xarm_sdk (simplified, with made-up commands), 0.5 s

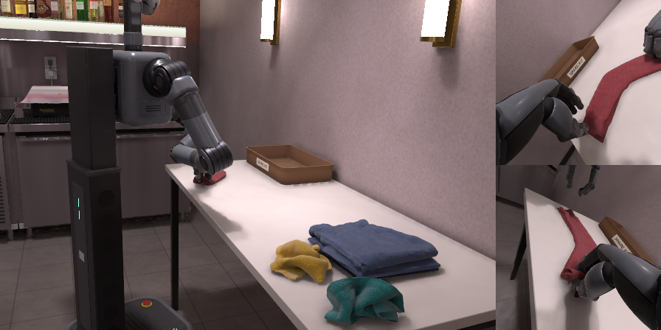R 359 18 817, 6 4 -100, 88 47 7, 1, tips 17 42 121, 25 59 124, 6 60 124, -13 55 121. L 498 268 909, 6 -6 -100, -73 68 -9, 28, tips 17 -25 124, 26 -69 125, 6 -69 124, -15 -69 121. Base. Camera -701 -1486 1367, 64 73 -25, 76 -65 4
right.set_servo_cartesian([358.9, 17.9, 817.1, 176.0, -0.4, 118.0])
right.set_gripper_position(11)
right.move_thumb(17.1, 41.9, 121.0)
right.move_index(24.6, 59.1, 124.2)
right.move_middle(5.6, 60.1, 124.0)
right.move_ring(-13.3, 55.3, 121.3)
left.set_servo_cartesian([498.3, 267.6, 909.4, -175.1, 0.2, -133.1])
left.set_gripper_position(246)
left.move_thumb(16.8, -24.7, 123.5)
left.move_index(25.5, -68.9, 124.6)
left.move_middle(5.6, -68.9, 124.5)
left.move_ring(-14.6, -69.2, 120.9)
base.move(0.0, 0.0, 0.0)

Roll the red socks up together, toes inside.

right.set_servo_cartesian([364.2, 15.4, 822.0, 183.7, -7.3, 117.5])
right.set_gripper_position(0)
right.move_thumb(21.1, 67.8, 108.0)
right.move_index(22.6, 40.1, 116.2)
right.move_middle(5.6, 50.1, 119.8)
right.move_ring(-13.3, 54.6, 121.3)
left.set_servo_cartesian([498.9, 267.7, 909.0, -175.1, 0.1, -133.0])
left.set_gripper_position(247)
left.move_thumb(16.9, -24.9, 123.6)
left.move_index(25.1, -68.6, 125.0)
left.move_middle(5.6, -68.7, 124.6)
left.move_ring(-14.2, -68.9, 120.9)
